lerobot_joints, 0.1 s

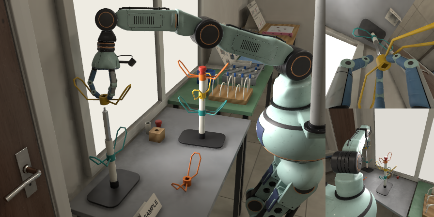R joints -20 57 23 9 88 -57, 647 286 396, 5 21 -98, 22 95 22, 35, tips 0 -25 147, 23 13 146, -22 12 146. Torso joints 305. Base. Camera 249 1286 830, 18 -89 -43, -98 -18 -4
{"j1.pos": -20.3, "j2.pos": 56.7, "j3.pos": 23.1, "j4.pos": 8.7, "j5.pos": 88.0, "j6.pos": -56.9, "grip.pos": 25, "thumb_x.pos": 0.0, "thumb_y.pos": -25.3, "thumb_z.pos": 147.0, "index_x.pos": 22.6, "index_y.pos": 12.6, "index_z.pos": 146.3, "middle_x.pos": -22.1, "middle_y.pos": 12.3, "middle_z.pos": 146.3, "t1.pos": 304.7, "forward.pos": 0.0, "left.pos": 0.0, "turn_left.pos": 0.0}

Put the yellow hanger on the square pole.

{"j1.pos": -19.9, "j2.pos": 53.6, "j3.pos": 31.1, "j4.pos": 10.1, "j5.pos": 81.7, "j6.pos": -58.9, "grip.pos": 14, "thumb_x.pos": 0.0, "thumb_y.pos": -25.1, "thumb_z.pos": 146.9, "index_x.pos": 10.3, "index_y.pos": 10.7, "index_z.pos": 141.8, "middle_x.pos": -9.5, "middle_y.pos": 11.3, "middle_z.pos": 141.8, "t1.pos": 304.7, "forward.pos": -0.1, "left.pos": 0.1, "turn_left.pos": 0.0}
